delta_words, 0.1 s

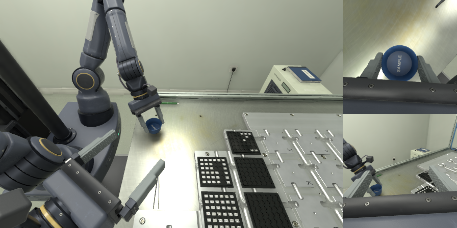R -70 253 148, 56 7 83, 83 -4 -56, 110. L -66 472 394, 32 86 -40, -78 0 -63, 64. Camera 517, 0 72 69, 100 -1 0

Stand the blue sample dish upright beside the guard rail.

R right 0 tipaway 0 L right 5 up 10 away 17 ccw 1 close 7
